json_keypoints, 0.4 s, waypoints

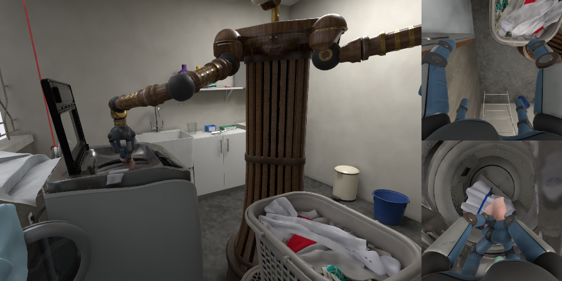R 433 -715 999, 0 0 -100, 34 94 0, 6, tips 0 -5 174, -16 0 150, 0 20 182, 25 0 113. L 590 523 1310, 0 0 -100, 0 -100 0, 195, tips 0 110 179, 110 0 179, 0 -110 179, -110 0 179. Camera 1308 103 1328, -91 -35 -22, -35 94 -4
{"right": {"points": [432.7, -715.6, 1118.8, 428.1, -727.4, 998.7, 437.0, -703.3, 998.8], "thumb": [0.0, -4.8, 174.4], "index": [-15.7, 0.0, 149.7], "middle": [0.3, 20.5, 181.7], "ring": [24.9, 0.0, 112.8]}, "left": {"points": [590.0, 523.1, 1430.1, 589.8, 415.3, 1310.2, 589.7, 630.7, 1310.0], "thumb": [0.0, 109.8, 178.8], "index": [109.8, 0.0, 178.8], "middle": [0.0, -109.7, 178.9], "ring": [-109.8, 0.0, 178.8]}}

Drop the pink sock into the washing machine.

{"right": {"points": [432.7, -715.3, 1119.2, 425.4, -734.8, 999.2, 439.8, -695.8, 999.2], "thumb": [0.0, -14.8, 176.4], "index": [-19.0, 0.0, 146.5], "middle": [0.3, 26.5, 181.7], "ring": [25.4, 0.0, 113.3]}, "left": {"points": [589.9, 523.1, 1430.0, 589.9, 415.3, 1310.1, 589.8, 630.7, 1310.0]}}
